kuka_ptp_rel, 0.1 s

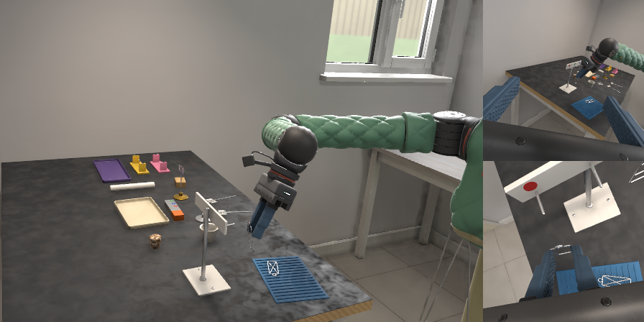R joints 84 40 -76 97 -116 86 -105, 912 -170 151, 45 -1 -89, -30 -94 -14, 24. L joints 41 52 -14 107 -66 52 -36, 797 319 324, 45 -89 -7, -89 -45 -2, 110. Torso joints 535. Camera 1489 542 601, -56 -77 -31, -82 57 8

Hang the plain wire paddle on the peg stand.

R: PTP_REL {A1 0.28, A2 -0.04, A3 -0.69, A4 0.05, A5 -1.76, A6 -0.71, A7 -1.82}
R: GRIP(22.1)
